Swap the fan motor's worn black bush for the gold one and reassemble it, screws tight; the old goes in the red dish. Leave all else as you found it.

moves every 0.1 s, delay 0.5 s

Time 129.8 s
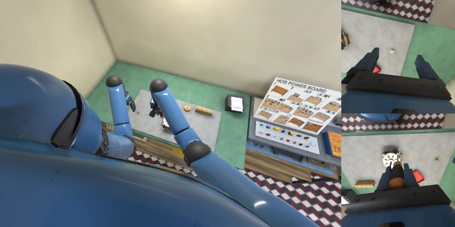C561 R487676350500600500400500508030e524626280 L430690369500600500406500533094e450649294 E525560

R501503500500443499500
R501503501500442499500
R501503501500442500500
R501503501500443500500
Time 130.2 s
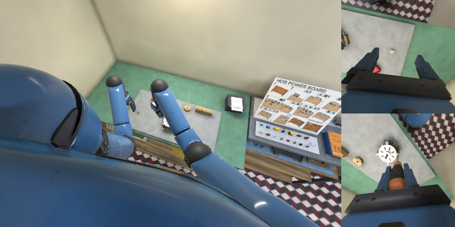C561 R487676350499600500429500429030e524626280 L430690369500600500406500533094e450649294 E525560

R501503501500443500500
R501503501500443500500
R500502501500447500500
R500498501500467500500
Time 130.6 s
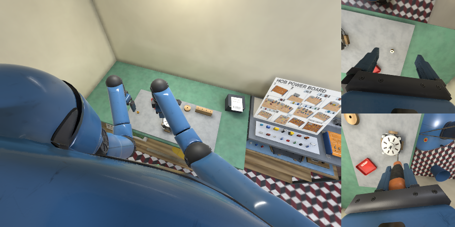C561 R488676350500600500508500400030e524626280 L430690369500600500406500533094e450649294 E525560

R500494500500492500500
R500493500500521500500
R500497498500545500500
R500499498500555500500
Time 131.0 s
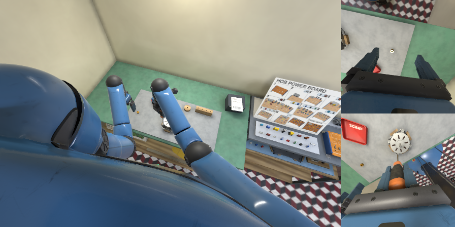C561 R488676351500600500581500442030e524626280 L430690369500600500406500533094e450649294 E525560

R500499498500557500500
R500499499500557500500
R499500499500556499500
R499500499500556499500
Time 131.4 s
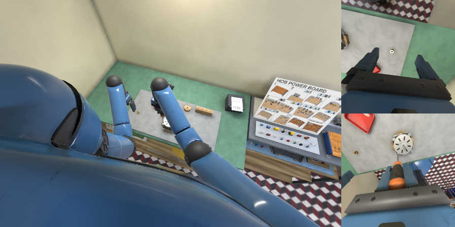C561 R488675350500600500588500453030e524626280 L430690369500600500406500533094e450649293 E525560

R499499499500557500500
R499499500500557500500
R499499500501557500500
R499499500501557500500
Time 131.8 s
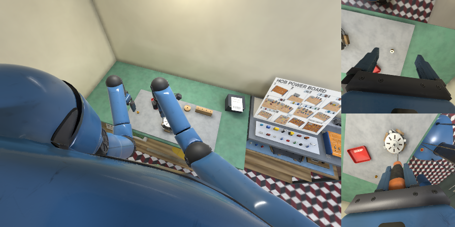C561 R488674350500600500522500403030e524626280 L430690369500600500406500533094e450649294 E525560

R499500500500557500500
R499500500500557500500
R499500500500557500500
R500499501500557500500
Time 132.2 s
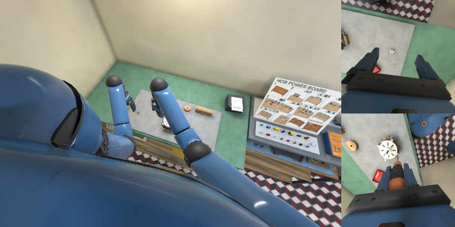C561 R487674350500600499440500420030e524626280 L430690369500600500406500533094e450649294 E525560

R500499501501557500500
R500500501501557500500
R500500501500557500500
R501499501500557500500
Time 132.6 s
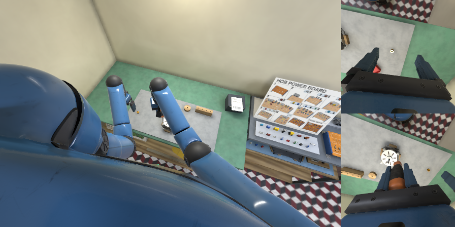C561 R487674350500600500400500495030e523626280 L430690369500600500406500533094e450649294 E525560

R501499500500556500500
R501499500501557500500
R501500500501553500500
R500505500500532500500
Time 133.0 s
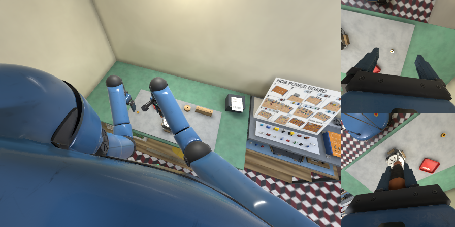C561 R487675350500600500432500573030e523625280 L430690369500600500406500533094e450649294 E525560

R500508500500511500500
R500505500
R500503500500500500500
hold
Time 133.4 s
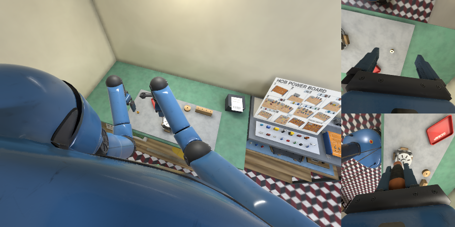C561 R487674351500600500512500599030e523625280 L430690369500600500406500533094e450649294 E525560

hold
R500503500500475500500
R500503499500451500500
R500503499500444500500
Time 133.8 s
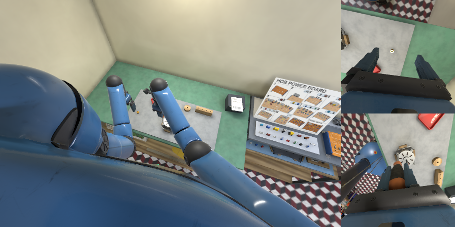C561 R487676351500600500540500592030e523625281 L430690369500600500406500533094e450649294 E525560

R500503499500443500500
R500503499500442500500
R500503499500442500500
R500503499499442500500
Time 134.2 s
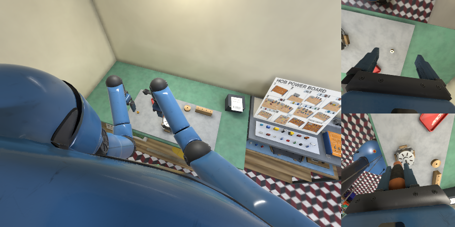C561 R487676351500600500526500597030e523625281 L430690369500600500406500533094e450649294 E525560

R500503499500442500500
R501503498500442500500
R501503499500442500500
R501503499500442500500
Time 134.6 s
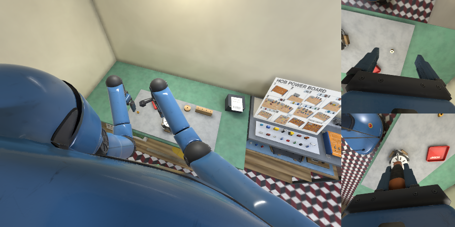C561 R487676351500600500444500583030e523625280 L430690369500600500406500533094e450649294 E525560

R501503499500442500500
R502503500500442500500
R502503500499442500500
R501503500500442500500
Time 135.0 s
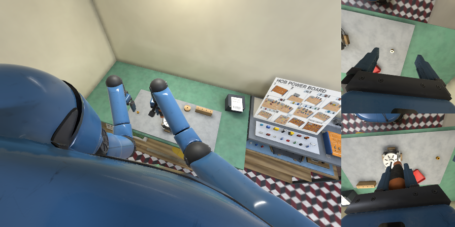C561 R487676350500600500402500521030e524626280 L430690369500600500406500533094e450649294 E525560

R501503500500442500500
R501503500500442500500
R501503501500442500500
R501503501500442500500
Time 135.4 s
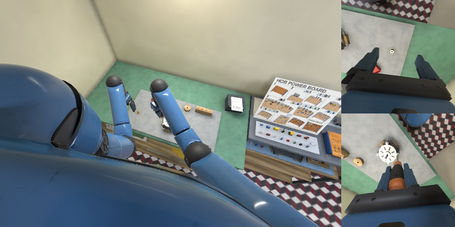C561 R487676350500600500421500439030e524626280 L430690369500600500406500533094e450649294 E525560

R501503501500442500500
R500503501500442500500
R500502501500446500500
R500499500500466500500
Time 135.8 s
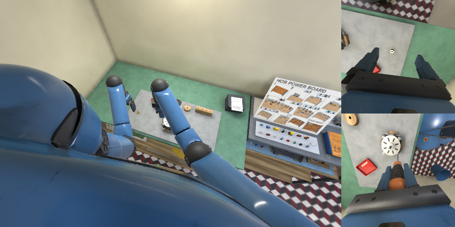C561 R488676350500600500507500400030e524626280 L430690369500600500406500533094e450649294 E525560

R500495500500491500500
R500494499500521500500
R501496498500545500500
R501499498500555500500
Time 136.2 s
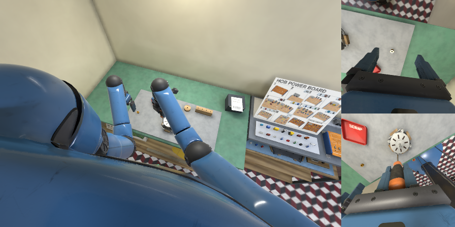C561 R488676351500600500581500441030e524625280 L430690369500600500406500533094e450649294 E525560

R500499499500557499500
R499499499500557499500
R499500499501557500500
R499500499501557500500
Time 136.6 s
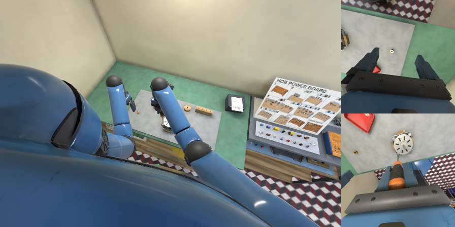C561 R488675350500600500588500453030e524625280 L430690369500600500406500533094e450649293 E525560

R499499499500557500500
R499499500500557500500
R499499500500557500500
R499499500500557500500
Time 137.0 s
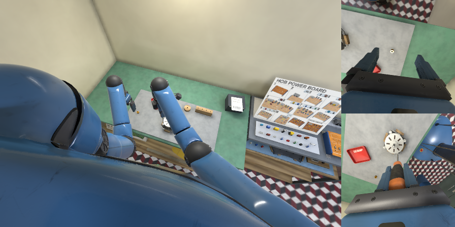C561 R488674350500600499523499403030e524626280 L430690369500600500406500533094e450649294 E525560

R499500500500557500500
R499500500501556500500
R499499500501557500500
R499499501500557500500
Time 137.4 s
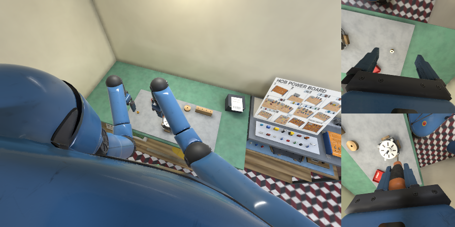C561 R487674350500600500440500420030e524626280 L430690369500600500406500533094e450649294 E525560

R500499501500557500500
R500500501500557500500
R500500501500557500500
R501500501501557500500
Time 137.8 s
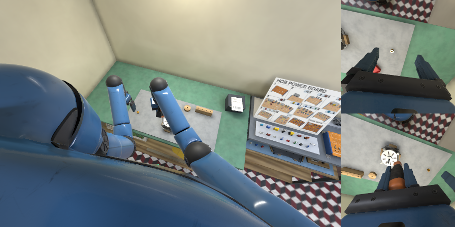C561 R487674350500600500400500494030e524626279 L430690369500600500406500533094e450649294 E525560

R501499500501557500500
R501499500500557500500
R501500500500553500500
R501505500500532500500
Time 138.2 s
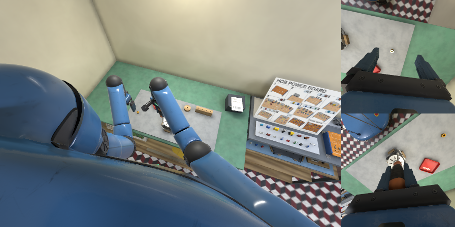C561 R487674350500600500432500573030e523625280 L430690369500600500406500533094e450649294 E525560

R500508500500511500500
R500505500
hold
hold
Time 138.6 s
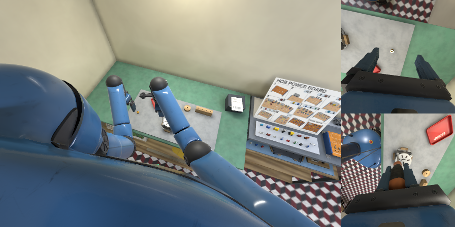C561 R487674351500600500512500599030e523625280 L430690369500600500406500533094e450649294 E525560

R500503500
R500503500500495500500
R500503499500475500500
R499503499500454500500
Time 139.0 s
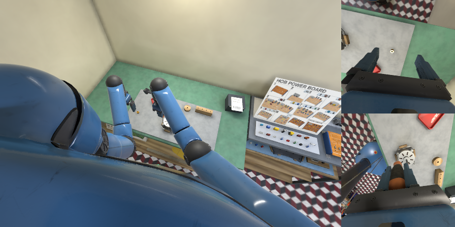C561 R487676351500600500541500591030e523625281 L430690369500600500406500533094e450649294 E525560

R499503499500444500500
R500503499500442500500
R500503499500442500500
R500503499500442500500
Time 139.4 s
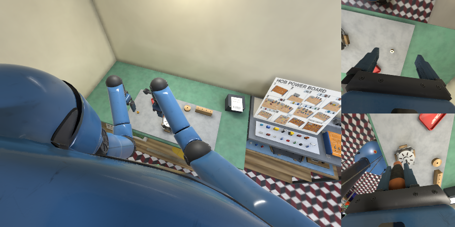C561 R487676351500600500533500594030e523625281 L430690369500600500406500533094e450649294 E525560

R500503499500442500500
R501503499499442500500
R501503499499442500500
R501503499500442500500
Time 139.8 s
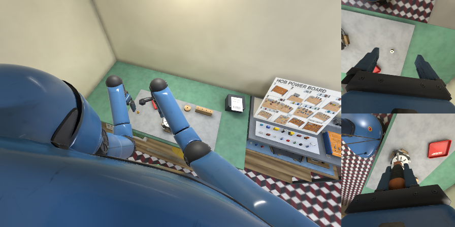C561 R487676351500600500453500588030e523625280 L430690369500600500406500533094e450649294 E525560

R501503499500442500500
R501503499500442500500
R501503499500442500500
R501503500500442500500
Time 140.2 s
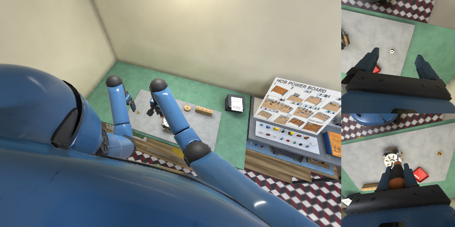C561 R487676350500600500402500521030e523626280 L430690369500600500406500533094e450649294 E525560

R501503500499442500500
R501503500499442500500
R501503500500442500500
R501503500500442500500
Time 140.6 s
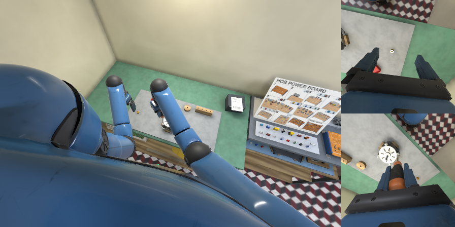C561 R487676350500600500421500439030e524626280 L430690369500600500406500533094e450649294 E525560

R501503500500442500500
R501503500500442500500
R501503501500442500500
R500502501500446500500
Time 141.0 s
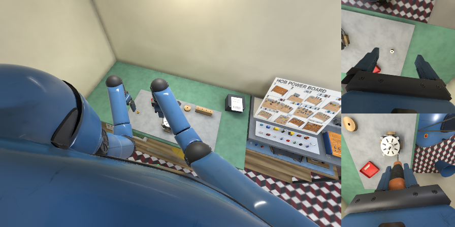C561 R488676350500600500496500400030e524626280 L430690369500600500406500533094e450649294 E525560

R500499500500466500500
R500495500500491500500
R500494499500521500500
R500496499500545499500
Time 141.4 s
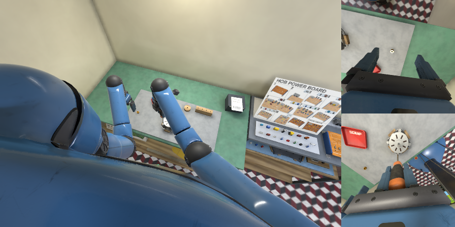C561 R488676351500600500574500433030e524626280 L430690369500600500406500533094e450649294 E525560

R500499498500555499500
R500499499501557500500
R500500499501557500500
R499500499500557500500
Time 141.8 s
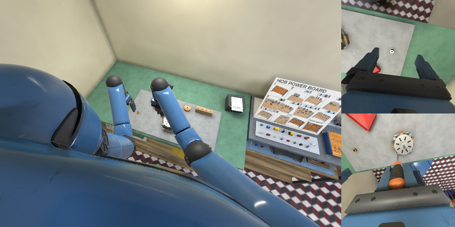C561 R488675350500600500592500461030e524626280 L430690369500600500406500533094e450649293 E525560

R499499499500557500500
R499499500500557500500
R499499500500556500500
R499499500500557500500
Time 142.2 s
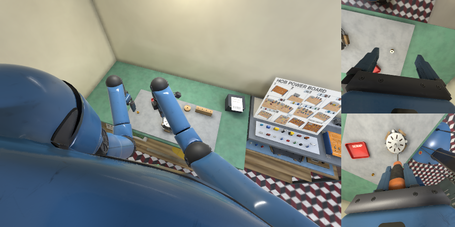C561 R488674350500600500533500406030e524626280 L430690369500600500406500533094e450649294 E525560

R499500499500557500500
R499500500501557500500
R500500500501557500500
R500499500500556500500
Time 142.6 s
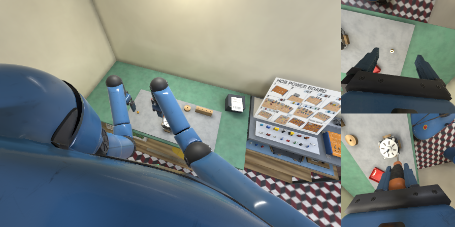C561 R487674350500600500449500414030e524626280 L430690369500600500406500533094e450649294 E525560

R500499501500557500500
R500499501500557500500
R500500500500557500500
R500500500501557500500
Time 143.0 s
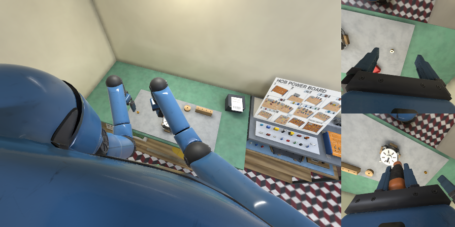C561 R487674350500600500401500484030e523626280 L430690369500600500406500533094e450649294 E525560

R500499501501557500500
R501499501500557500500
R501500501500557500500
R501501500500553500500
